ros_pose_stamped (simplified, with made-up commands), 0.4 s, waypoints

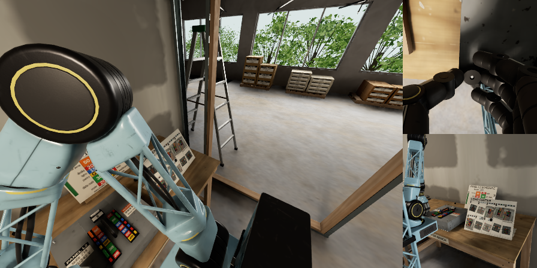R 359 295 115, 0 0 -100, 4 -100 0, 23, tips 0 -21 176, 30 12 175, 0 25 179, -30 14 176. Base. Camera -13 129 836, 44 -70 -56, -84 -53 0
pose: {position: {x: 0.3591, y: 0.2948, z: 0.1149}, orientation: {x: -1.000, y: -0.018, z: 0.000, w: 0.001}}
gripper: {position: 0.0225}
thumb: {thumb_x: 0.0000, thumb_y: -0.0206, thumb_z: 0.1757}
index: {index_x: 0.0303, index_y: 0.0122, index_z: 0.1755}
middle: {middle_x: 0.0000, middle_y: 0.0252, middle_z: 0.1790}
ring: {ring_x: -0.0303, ring_y: 0.0136, ring_z: 0.1761}
base: {forward: 0.0000, left: 0.0000, turn_left: 0.000}

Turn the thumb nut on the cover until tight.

pose: {position: {x: 0.3588, y: 0.2939, z: 0.1149}, orientation: {x: -0.972, y: -0.233, z: 0.000, w: 0.001}}
gripper: {position: 0.0356}
thumb: {thumb_x: 0.0000, thumb_y: -0.0289, thumb_z: 0.1756}
index: {index_x: 0.0303, index_y: 0.0233, index_z: 0.1771}
middle: {middle_x: 0.0000, middle_y: 0.0309, middle_z: 0.1786}
ring: {ring_x: -0.0303, ring_y: 0.0237, ring_z: 0.1771}
